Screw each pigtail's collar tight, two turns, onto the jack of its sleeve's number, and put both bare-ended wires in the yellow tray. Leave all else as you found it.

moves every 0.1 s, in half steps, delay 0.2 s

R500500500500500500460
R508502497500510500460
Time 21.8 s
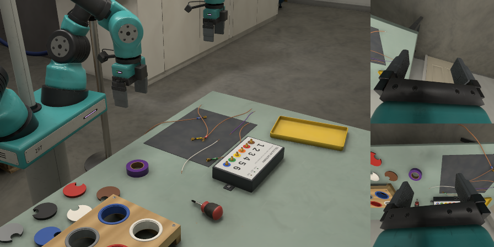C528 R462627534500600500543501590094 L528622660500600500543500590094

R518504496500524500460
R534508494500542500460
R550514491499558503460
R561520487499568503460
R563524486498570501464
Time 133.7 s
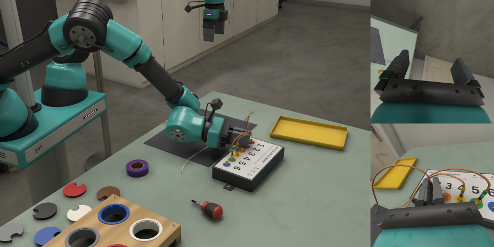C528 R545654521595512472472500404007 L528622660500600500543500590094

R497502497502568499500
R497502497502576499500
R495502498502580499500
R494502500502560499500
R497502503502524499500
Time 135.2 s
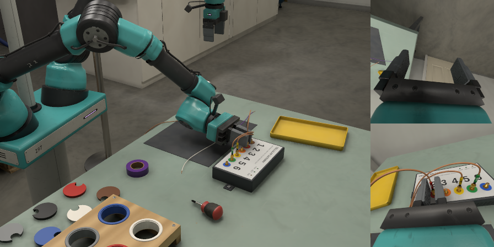C528 R545654520584512447446500416013 L528622660500600500543500590094

R501500504500444500487
R501500502500458500500
R500500500500478500500
R502500499500506500500
R501500497499534498500
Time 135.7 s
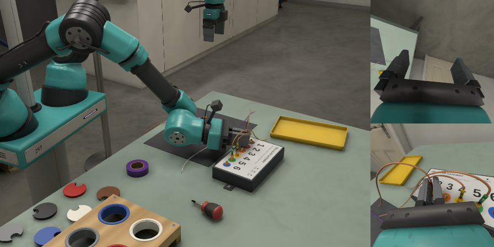C528 R545654521599513490490500401008 L528622660500600500543500590094

R501500497499552498500
R501500497500558500500 L500500500
R501500497502564499500
R499500496502568499500
R499500496501574497500
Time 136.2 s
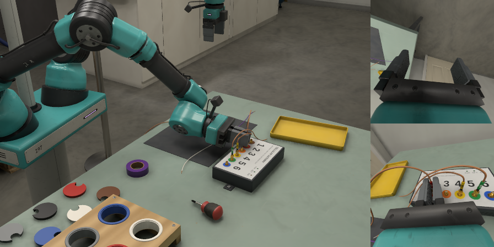C528 R545654520588512454453499412007 L528622660500600500543500590094

R497502497501578497510
R496502499502560499506
R498502501502530499500
R502498499500486500500
R504500501499446498500 L500500500
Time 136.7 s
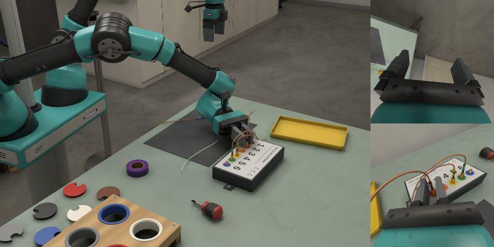C528 R544654519547512413412500452017 L529622660500600500543500590094

R505498502499426498500
R504502505500424500500
R501500504500430500500
R501500504500436500500
R501500504500440500500
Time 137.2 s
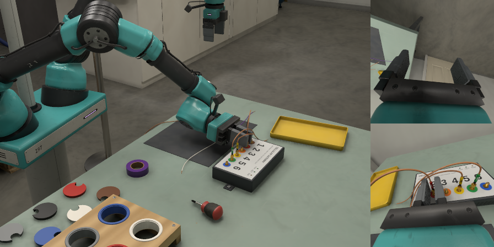C528 R545654520583512446446500416013 L528622660500600500543500590094

R501500504500444500487
R501500502500458500500
R500502500500478500500
R500500500500506500500
R499500498500534500500
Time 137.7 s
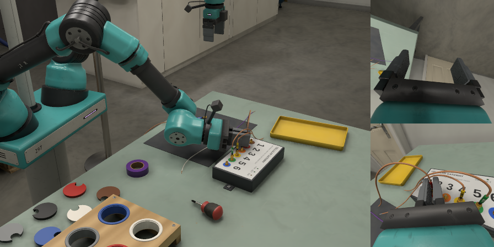C528 R545654521599512490490500401008 L528622660500600500543500590094

R499500498500552500500
R499500498500560500500 L500500500
R499500498502562499500
R497502497502568499500
R497502497501574497500
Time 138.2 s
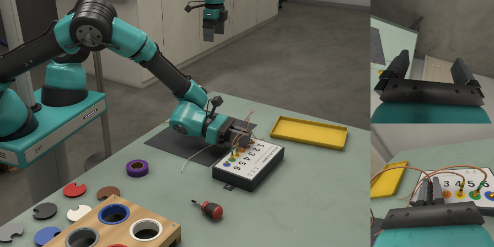C528 R545654520588512453453499412007 L528622660500600500543500590094

R495502498499578498510
R496502499502560499506
R499502503503530501500
R501500502500488500500
R504500501499446498500 L500500500
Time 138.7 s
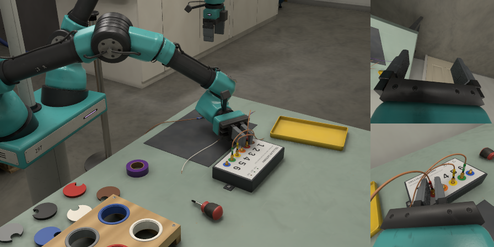C528 R544654519548512413412500452014 L528622660500600500543500590094

R504498501499426498500
R503500503500424500500
R501500504501430502500
R501500504500436500500 L500500500
R503500503500440500500
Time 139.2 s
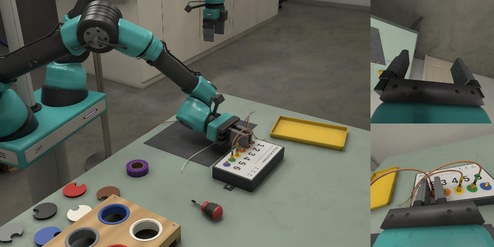C528 R545654520583512446446500416013 L528622660500600500543500590094

R501502504500442500500
R499500503500454500500
R499502503500476500500
hold
hold
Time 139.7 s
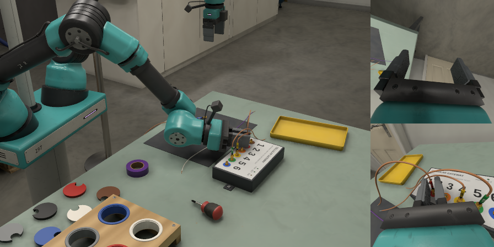C528 R545654521599513491491500400013 L528622660500600500543500590094

hold
hold
R501498497500522500487
R501500496500546500500
R500500500500556500500
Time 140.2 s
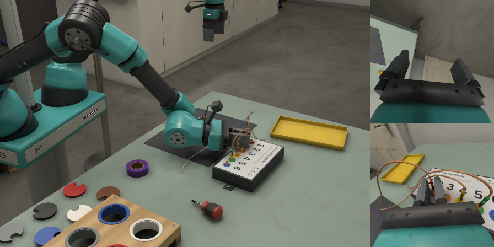C528 R545654521599512490490500401013 L528622660500600500543500590094

R499502496500560500500
R499502496502564499500 L500500500
R497502497502570499500
R497502497502578499500
R495502498502576499510
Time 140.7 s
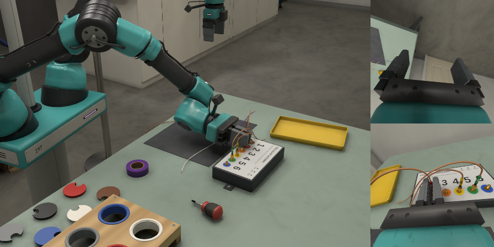C528 R545654520579512440439500420007 L528622660500600500543500590094

R496502501502550499506
R499502503
R503500501500472500500
R506498500500436500500 L500500500
R504498501500422500500
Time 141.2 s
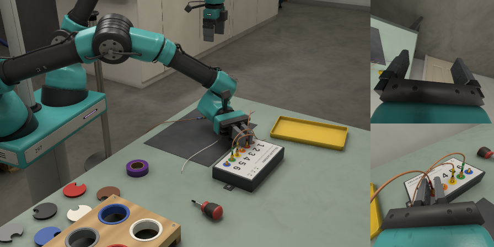C528 R544654519547512412412500453013 L528622660500600500543500590094

R504500505500424500500
R501500504500432500500
R501502504500438500500
R501502504500442500500 L500500500
R501500504500446500487
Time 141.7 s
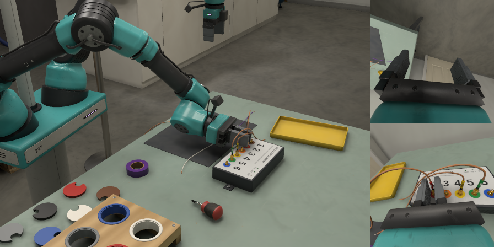C528 R545654520588512454454500411013 L528622660500600500543500590094

R499500503500464500500
hold
R500500500500514500500
R499500498500540500500
R499500498500554500500
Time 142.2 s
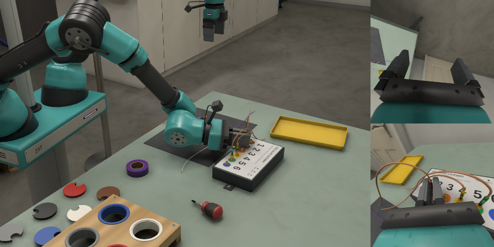C528 R545654521599512489489500401007 L528622660500600500543500590094

R499500498502560499500 L500500500
R497500497501564497500
R497502497501568497500
R495502498502576499500
R496502499502576499510
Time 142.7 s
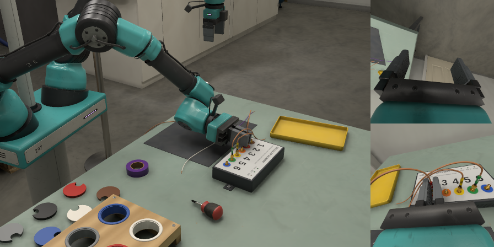C528 R545654520579512439439499421007 L528622660500600500543500590094

R494502502502552499506
hold
R503498501500474500500
R506500500500436500500 L500500500
R504500501500424500500
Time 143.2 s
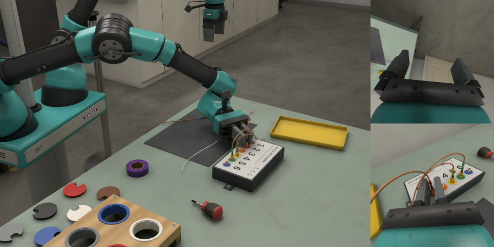C528 R544654520547512413412500453013 L529622660500600500543500590094

R503502503500426500500
R501500504500432500500
R501500504500436500500
R501500504500442500500
R501500502500448500487 L500500500
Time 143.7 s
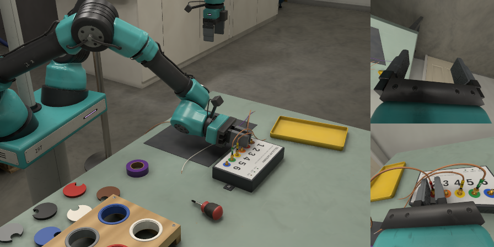C528 R545654520591512459459500409013 L528622660500600500543500590094

R501500502500462500500
hold
R500500500499516498500
R499500498499542498500
R499500498500554500500
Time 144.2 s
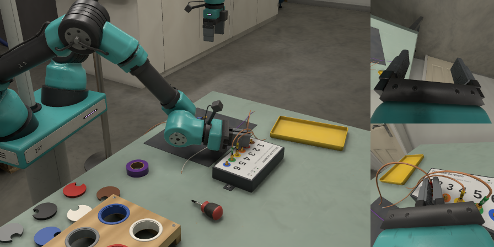C528 R545654521599513489489500401007 L528622660500600500543500590094

R499500498502558499500 L500500500
R499500496502564499500
R497502497502570499500
R497502497501576497500
R495502498500580500500
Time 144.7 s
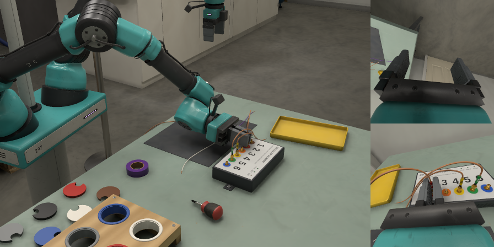C528 R545654520578512439439499421007 L528622660500600500543500590094

R496502499502556499500
R496502501502522499500
hold
L500500500
R496502501500500500510
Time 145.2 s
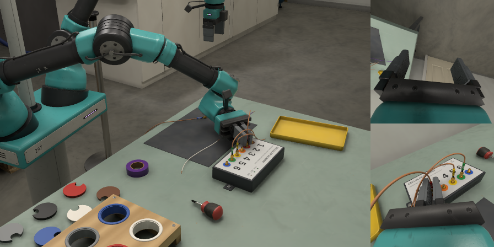C528 R544654519543512411410500457007 L528622660500600500543500590094

R500502500500474500506
R504500501500440500500
R504498501500424500500
R504500505500426500500
R501500504500430500500
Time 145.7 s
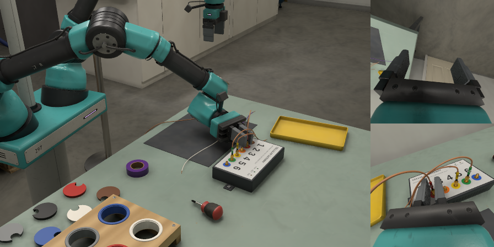C528 R545654519567512426426500433013 L528622660500600500543500590094

R501500504500434500500
R501500504500440500500
R501500504500446500487
R501500502500460500500
R501500502500480500500
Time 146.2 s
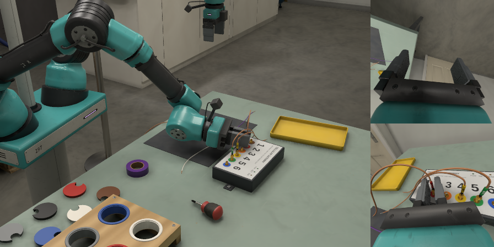C528 R545654521595512473473500404013 L528622660500600500543500590094

R500500500500510500500
R499500498500536500500
R499500498500552500500
R499500498500558500500
R499500498502562499500 L500500500
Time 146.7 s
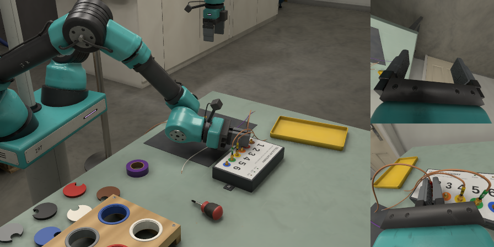C528 R545654521596512473473500404007 L528622660500600500543500590094

R497502497501570497500
R497502497501576497500
R495502498502580499510
R496502499502560499506
R499502503502526499500
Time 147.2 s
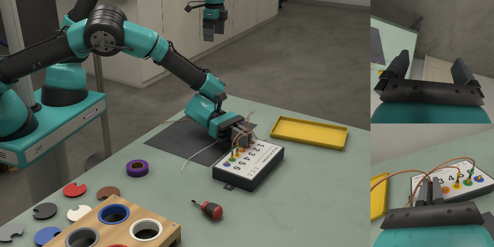C528 R544654519561512421421500439008 L528622660500600500543500590094

R503500501500482500500 L500500500
R504498501500442500500
R503498501500424500500
R503500503500424500500
R503502503500432500500
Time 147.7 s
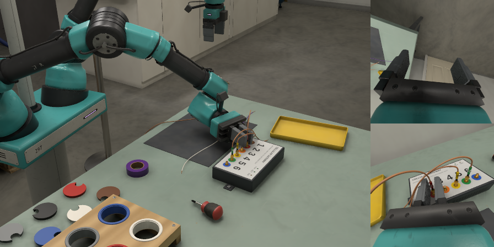C528 R545654519567512427426500433013 L528622660500600500543500590094

R501500504500436500500
R501500504500440500500
R501500504500444500487
R499500504500460500500
R498502501500480500500
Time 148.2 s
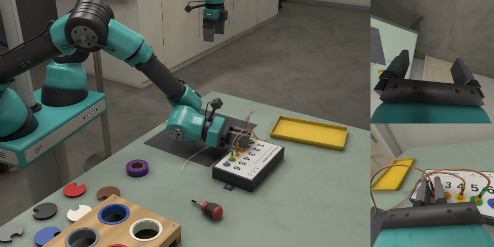C528 R545654521595512473472500404013 L528622660500600500543500590094

R500502500500508500500
R499502498500536500500
R499502498500552500500
R499502498502558499500 L500500500
R499502496502562499500
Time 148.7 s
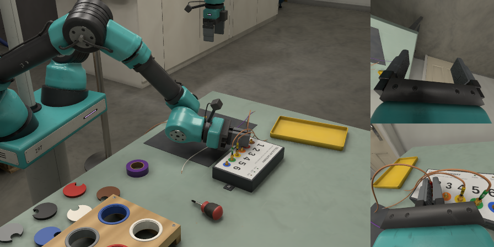C528 R545654521596512473473499404007 L528622660500600500543500590094

R497502497502568499500
R497502497502574499500
R495502498500578500510
R494502500500558500506
R497502503502526499500
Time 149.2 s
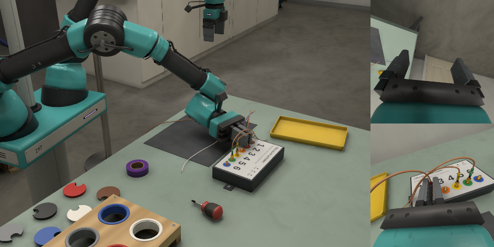C528 R545654520566512426425499434007 L528622660500600500543500590094

R503500501501482497500
R506500500499442498500 L500500500
R504498501500424500500
R503500503500424500500
R501500504500430500500
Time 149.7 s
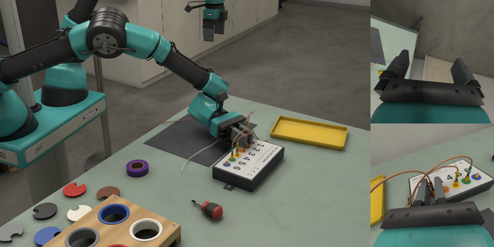C528 R545654519567512426426500433013 L528622660500600500543500590094

R501502504500434500500
R502500506500440500500
R501502504500442500500
R499500503500456500500
R498502501
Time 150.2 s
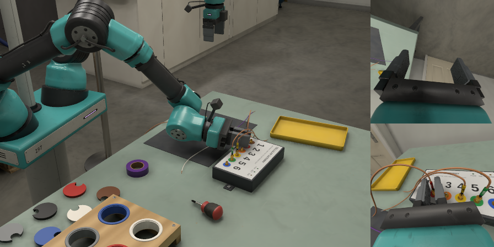C528 R545654521597512478478500403013 L528622660500600500543500590094

R501498502500494500500
hold
R499500498500500500487
R499500498500514500500
R501500496500536500500
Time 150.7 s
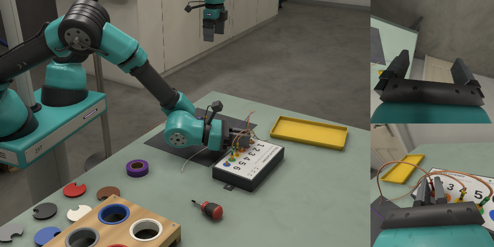C528 R545654521599513492492500400013 L528622660500600500543500590094

R501500497500552500500
R501500497501556497500 L500500500
R499500498501562497500
R499500496500568500500
R499500496502572499500
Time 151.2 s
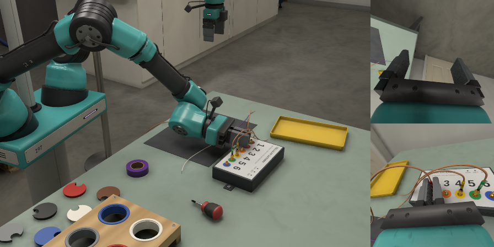C528 R545654520591512460460500409007 L528622660500600500543500590094

R497500497501578497510
R496502499500562500506
R496502499502534499500
R502498499501490497500
R506498500499448498500 L500500500
